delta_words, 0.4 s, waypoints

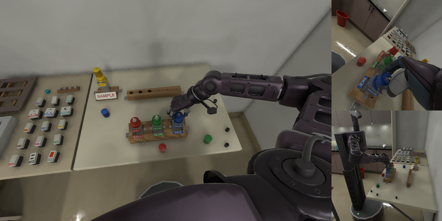R 52 513 297, 0 100 0, -100 0 -8, 28, tips 12 18 104, 21 58 105, 5 59 105, -9 36 47, -18 35 43. Base. Head -19 58. Camera 656, 0 84 54, 100 0 0

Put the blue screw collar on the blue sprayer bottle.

R right 1 down 1 near 1 cw 36 close 14t502518495i499491498m500492497r500500500l500500500 B500500500 E501500
